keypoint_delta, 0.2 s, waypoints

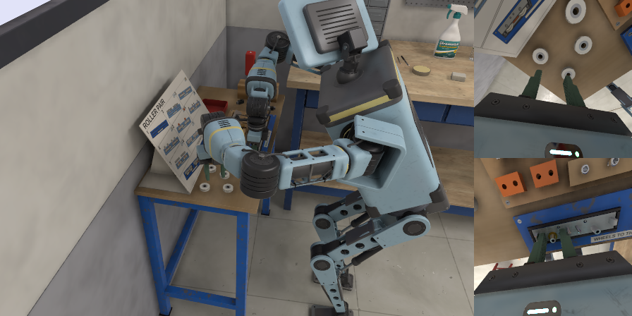R 78 926 1232, 0 100 0, 21 0 98, 27. L -67 880 1048, 0 100 0, 95 0 31, 44. Base. Camera 951, 1 61 79, 100 -1 0

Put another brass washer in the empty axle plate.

R500500500499499495501499505 B500500500
